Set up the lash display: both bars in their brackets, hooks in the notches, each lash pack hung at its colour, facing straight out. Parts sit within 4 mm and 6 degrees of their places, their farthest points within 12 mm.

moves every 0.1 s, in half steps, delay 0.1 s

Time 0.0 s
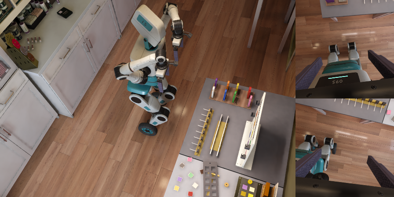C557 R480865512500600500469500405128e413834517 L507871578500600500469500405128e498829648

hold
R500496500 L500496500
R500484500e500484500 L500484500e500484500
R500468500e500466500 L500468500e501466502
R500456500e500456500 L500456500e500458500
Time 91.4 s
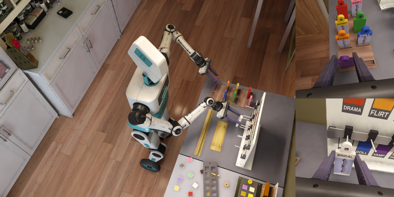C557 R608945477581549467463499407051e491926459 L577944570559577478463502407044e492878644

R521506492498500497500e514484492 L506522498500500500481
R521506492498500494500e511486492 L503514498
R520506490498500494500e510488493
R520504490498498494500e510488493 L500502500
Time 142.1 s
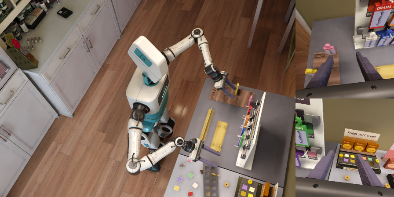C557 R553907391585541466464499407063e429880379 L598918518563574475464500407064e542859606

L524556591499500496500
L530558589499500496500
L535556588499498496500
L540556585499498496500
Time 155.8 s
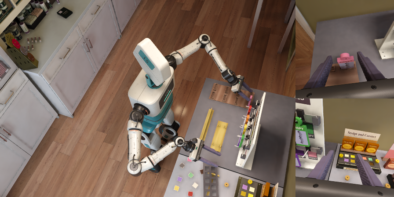C557 R554907391585541466463499407063e431883378 L633946525566570473462500407070e553873605

L512536493
L511534495
L509530496
L508522497500500500478
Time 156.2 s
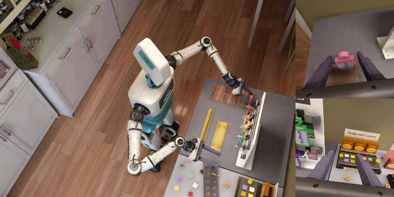C557 R554907391585541466463499407063e431883378 L636954524567569473462500407070e555876602

L504514499
L503506500
hold
hold
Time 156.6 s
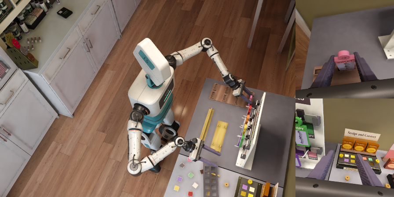C557 R554907391585541466463499407063e431883378 L637956524567569473462500407051e556878600

L500502500
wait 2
L500482500
L499462498
L495452494e498478507
L490456490e501480502
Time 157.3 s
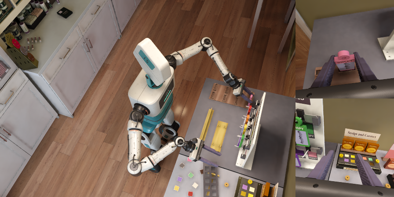C557 R554907391585541466463499407063e431883378 L636952524566570473462500407051e555877601

L482468479501500502500e502486496
L471480467e506492488
L454490447501500502500e513496478
L438496432502500503500e520498466
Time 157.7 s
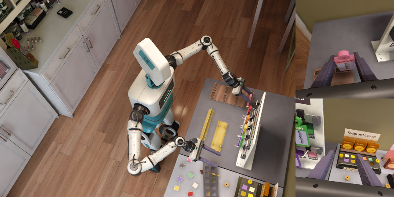C557 R554907391585541466463499407063e431883378 L632945519566570473462500407051e556873601

L432496423501500504500e523498456
L429496420501500504500e526500444
L429496420e526500437
L428498419502500503500e525498430
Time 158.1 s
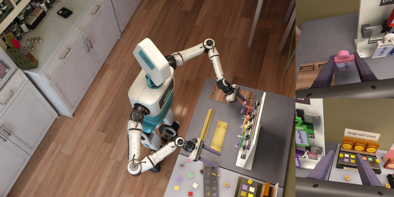C557 R554907391585541466463499407063e431883378 L618944503564572474462500407051e561873591

L432498416501500504500e522496422
L436496413501500504500e519496414
L441496412502500503500e514500408
L444496410501500504500e508500405
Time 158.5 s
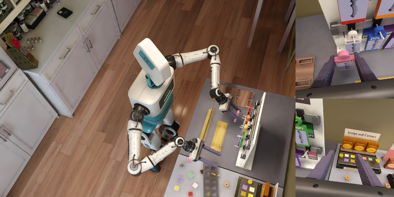C557 R554907391585541466463499407063e431884378 L603943484562574475462500407051e566872573

L446496408501502504500e501502403
L449494406504502505500e494502400
L453496405501500504500e487502401
L456498403501500504500e479502399
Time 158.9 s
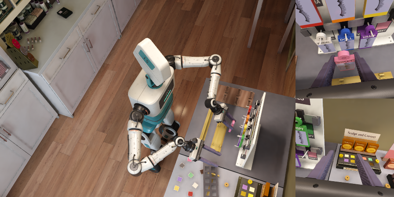C557 R554907391585541466463499407063e431883378 L591942464560576476462500407051e566873551

L460496401501500504500
L461494402
L466496416501502502500
L474496430501502502500
